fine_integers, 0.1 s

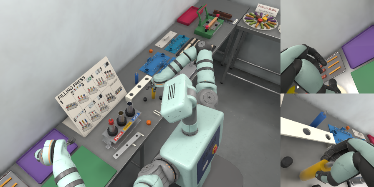R 450 -316 98, 0 0 -100, 71 -70 0, 19, tips 13 24 104, 20 55 105, 5 56 105. L 453 439 334, 0 0 -100, -97 -26 0, 21, tips 14 -16 90, 14 -62 92, 5 -37 63. Base. Camera -70 550 1181, 39 -54 -75, -81 -59 0
44996,-31591,9805,28951,12095,18,1943,1300,2350,10380,2010,5515,10506,481,5591,10470,45260,43870,33424,-24931,19102,-16,2084,1386,-1611,9025,1376,-6229,9176,485,-3679,6258,0,0,0

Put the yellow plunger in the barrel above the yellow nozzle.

44680,-30921,13251,28952,12085,10,445,1470,3786,9910,1890,4644,10277,483,4815,10175,45201,43895,33441,-24930,19104,-11,2059,1383,-1633,9110,1379,-6234,9172,486,-3680,6269,2,1,2
